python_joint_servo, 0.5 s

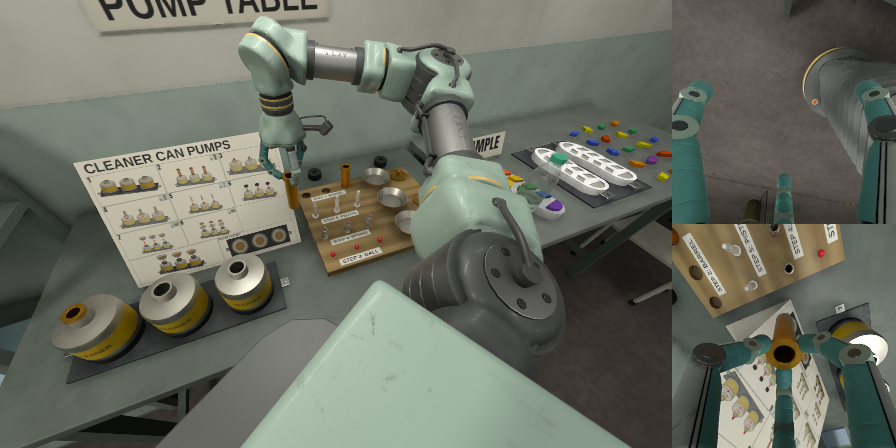R joints 106 61 -94 105 -121 121 85, 459 -354 218, 0 0 -100, -13 99 0, 30, tips 0 -23 146, 20 12 146, -20 12 145. L joints 98 84 -82 134 -122 125 -63, 301 383 188, 0 0 -100, 33 -95 0, 142, tips 0 82 147, 71 -41 147, -71 -41 147. Torso joints 446. Base. Head -50 48. Camera 75 -61 567, 43 -52 -74, -77 -64 0
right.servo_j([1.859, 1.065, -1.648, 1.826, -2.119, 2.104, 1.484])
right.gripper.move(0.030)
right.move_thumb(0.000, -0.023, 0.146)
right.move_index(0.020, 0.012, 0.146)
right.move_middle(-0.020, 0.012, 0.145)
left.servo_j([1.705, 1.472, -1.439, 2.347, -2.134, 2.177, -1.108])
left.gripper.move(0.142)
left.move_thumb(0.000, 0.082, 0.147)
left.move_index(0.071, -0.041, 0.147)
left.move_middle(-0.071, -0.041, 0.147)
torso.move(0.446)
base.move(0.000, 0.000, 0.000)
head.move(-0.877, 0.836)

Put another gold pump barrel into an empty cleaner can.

right.servo_j([1.783, 0.766, -1.523, 1.889, -2.087, 2.106, 1.857])
right.gripper.move(0.016)
right.move_thumb(0.000, -0.009, 0.140)
right.move_index(0.003, 0.001, 0.137)
right.move_middle(-0.003, 0.003, 0.137)
left.servo_j([1.705, 1.474, -1.438, 2.348, -2.133, 2.177, -1.108])
